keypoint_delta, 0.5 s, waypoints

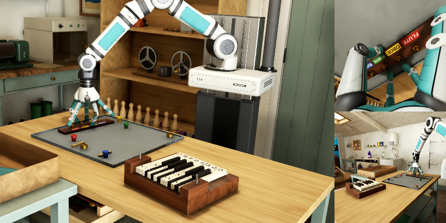R -318 519 1685, 0 100 0, -74 0 67, 64, tips 0 -40 147, 113 -36 129, 24 32 147, -24 32 147, -113 -36 129. Base. Camera 1358, 1 26 96, 100 -5 0

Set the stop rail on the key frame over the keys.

R500515500496501504503501497t500500500i500500500m500500500r500500500l500500500 B500500500
